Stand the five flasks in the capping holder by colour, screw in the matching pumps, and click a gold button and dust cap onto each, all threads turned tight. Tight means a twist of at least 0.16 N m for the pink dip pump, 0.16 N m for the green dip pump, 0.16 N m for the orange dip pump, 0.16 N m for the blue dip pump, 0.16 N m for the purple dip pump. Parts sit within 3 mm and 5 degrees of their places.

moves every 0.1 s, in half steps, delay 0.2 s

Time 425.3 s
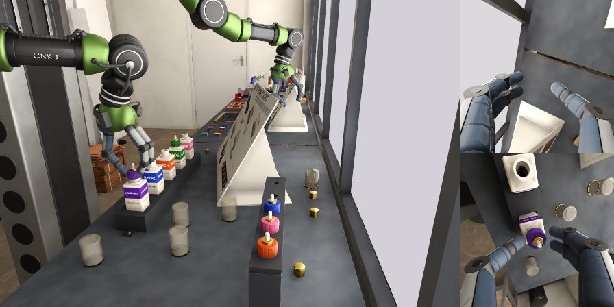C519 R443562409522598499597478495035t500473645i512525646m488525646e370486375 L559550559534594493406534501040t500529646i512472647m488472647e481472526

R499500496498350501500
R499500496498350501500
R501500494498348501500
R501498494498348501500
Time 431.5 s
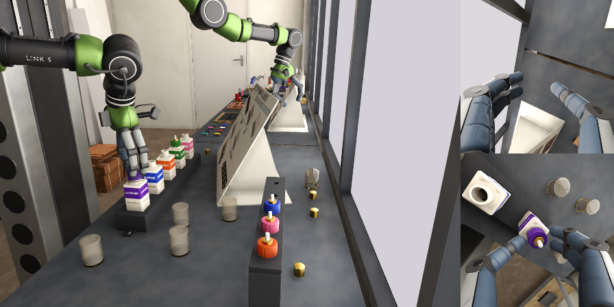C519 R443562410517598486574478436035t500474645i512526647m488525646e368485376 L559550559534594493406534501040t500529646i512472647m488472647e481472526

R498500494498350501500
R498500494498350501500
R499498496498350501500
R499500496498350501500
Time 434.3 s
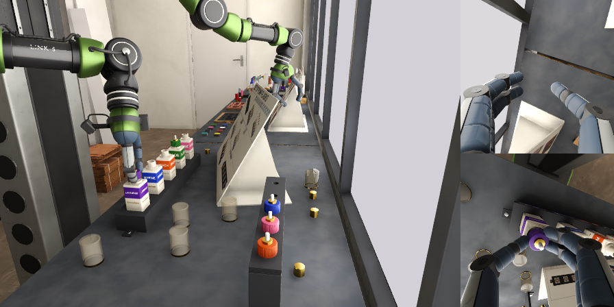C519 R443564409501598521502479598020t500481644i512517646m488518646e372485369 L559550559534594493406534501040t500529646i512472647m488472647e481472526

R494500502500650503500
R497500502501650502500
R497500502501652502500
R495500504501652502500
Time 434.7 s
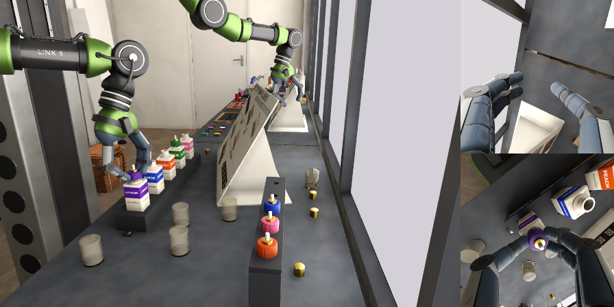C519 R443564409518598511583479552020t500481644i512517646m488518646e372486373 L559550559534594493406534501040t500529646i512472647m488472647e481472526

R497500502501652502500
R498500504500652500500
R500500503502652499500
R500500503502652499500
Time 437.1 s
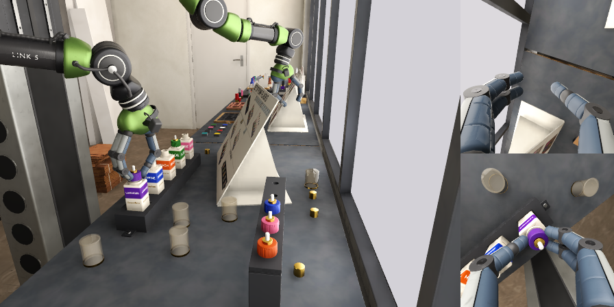C519 R443564410488598482443479420025t500478645i512520647m488520646e364482372 L559550559534594493406534501040t500529646i512472647m488472647e481472526

R494498502501354502500
R493498500501352502500i500503500m500502500
R494498499501354502500t500499500m500502500
R493500497501354502500
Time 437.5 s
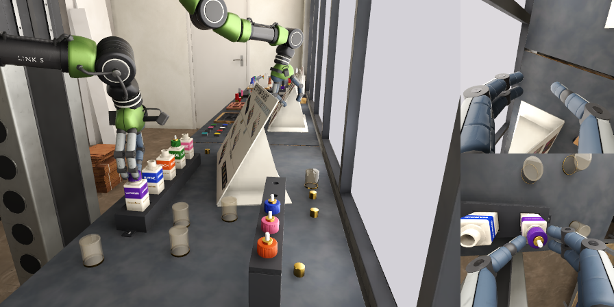C519 R443563410507598479529478407032t500475645i512524647m488524646e365484375 L559550559534594493406534501040t500529646i512472647m488472647e481472526

R494500495501354502500t500499501
R494500495501352502500
R496500495500354503500m500501500
R496500495500354503500
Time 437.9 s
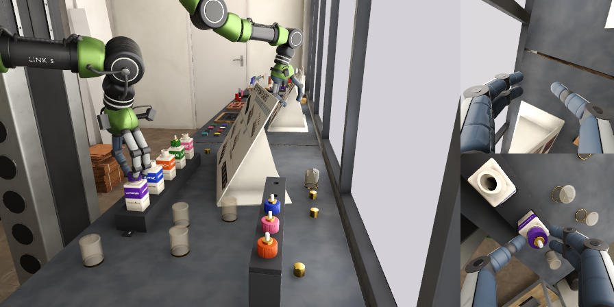C519 R443563409519598490585478451034t500474645i512525647m488525646e368485376 L559550559534594493406534501040t500529646i512472647m488472647e481472526

R498500494498354501500
R498500494498354501500
R498500494498354501500
R501500494498354501500
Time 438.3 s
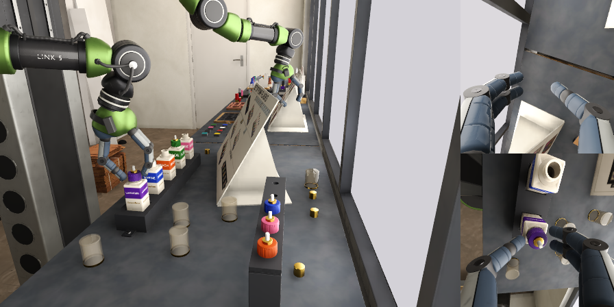C519 R443563409520598509588478541035t500474646i512525647m488525646e372486374 L559550559534594493406534501040t500529646i512472647m488472647e481472526

R501500494498352501500
R502500496498352501500
R502498496500352500500
R502500499499354498500
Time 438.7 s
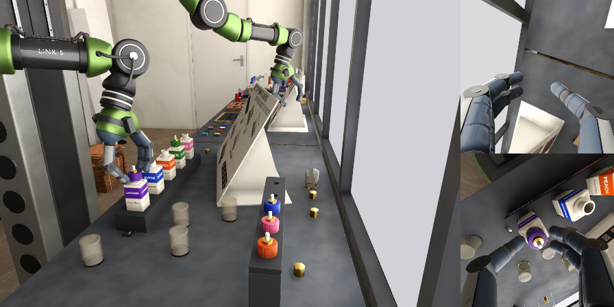C519 R443564409505598520527479594035t500474646i512525647m488525646e372486371 L559550559534594493406534501040t500529646i512472647m488472647e481472526

R502500499499358498500t500505500i500496500m500496500
R502502499499374498500t500511500i500489500m500489500
R502504499499398498500t500507498i500495499m500496499
R499504498499436498500t500503500i500498500m500498500
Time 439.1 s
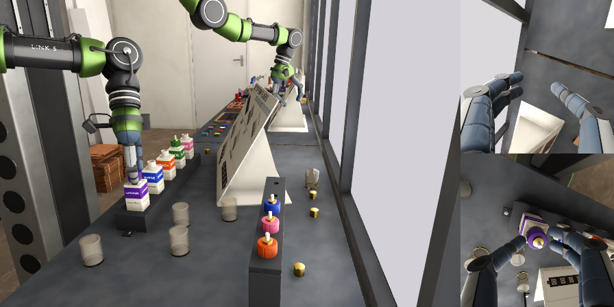C519 R444564409489598518452479585023t500480646i512520647m488520647e371485368 L559550559534594493406534501040t500529646i512472647m488472647e481472526

R499502498t500508497i500495498m500495498
Rt500517494i500486496m500487497
R497500500t500525488i500480492m500481493
Ri500480492m500480493
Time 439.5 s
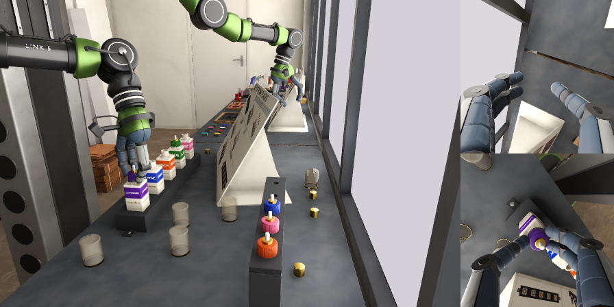C519 R444564409486598515436480574021t500482645i512519646m488520646e370484367 L559550559534594493406534501040t500529646i512472647m488472647e481472526

hold
Ri500480492m500480492
hold
R496498501t500522490
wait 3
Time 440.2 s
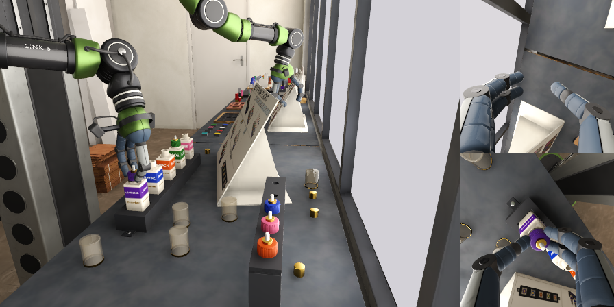C519 R444564409487598515436480574019t500483644i512518646m488519646e370484367 L559550559534594493406534501040t500529646i512472647m488472647e481472526

R497498500501524502500
R496498498501550502500
R493500497502584499500
R493500497500610500500
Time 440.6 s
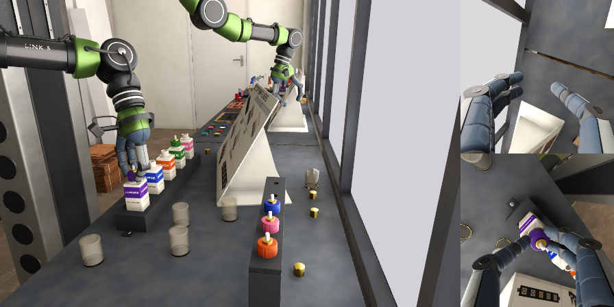C519 R444564409487598516441479578019t500483644i512518646m488520646e371484367 L559550559534594493406534501040t500529646i512472647m488472647e481472526

R493500497500626500500t500517493i500485494m500484494
R493500500501632502500t500516494i500486495
R493500500500632500500t500518492i500484493m500482493
R493500500500634500500t500521491i500482493m500480493
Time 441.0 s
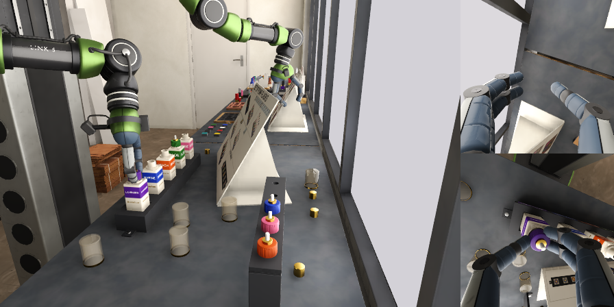C519 R443564409502598521507479598019t500483644i512518646m488520646e372485369 L559550559534594493406534501040t500529646i512472647m488472647e481472526

R494500502501634502500t500522490i500481492m500480492
R495500504501634502500
R495500504501632502500m500480492
R497500502501632502500
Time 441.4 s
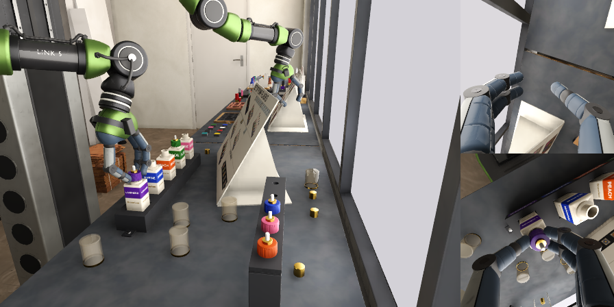C519 R442564409515598515567479572019t500483644i512517646m488519646e373486372 L559550559534594493406534501040t500529646i512472647m488472647e481472526

R497500502500634500500t500520492i500483493m500481493
R498498504502634499500t500515495i500487495m500485495
R498500504502634499500t500517493i500485494m500483493
R500500503502634499500t500520491i500483493m500482492
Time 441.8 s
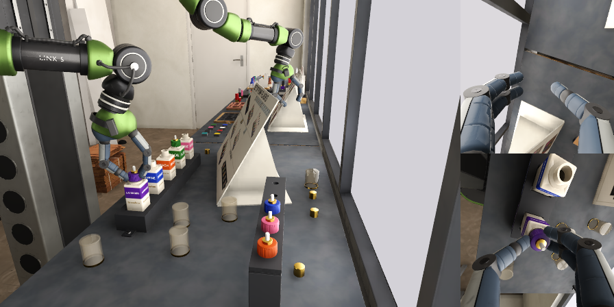C519 R442565409521598500598479505019t500483644i512518646m488519646e371486375 L559550559534594493406534501040t500529646i512472647m488472647e481472526

R500500503502634499500t500515494i500487495m500485495
R501500502502630499500t500518493i500485494m500484494
R501500502502614499500t500520492i500483493m500482493
R500498500502594499500t500522490i500481492m500480492
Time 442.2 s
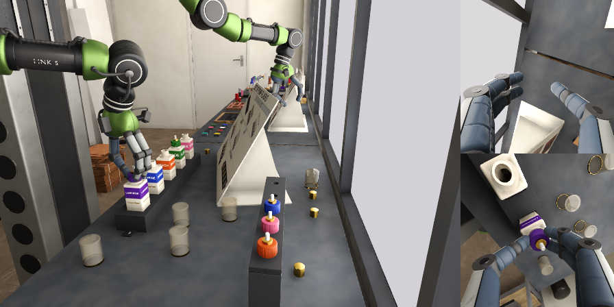C519 R443565410514598484567479429019t500483644i512518646m488519646e368485376 L559550559534594493406534501040t500529646i512472647m488472647e481472526

R500498500502580499500
R499500498502572499500
R500500500500570500500t500516494i500485494m500484494
R499500498499570498500t500515495i500487495m500485495
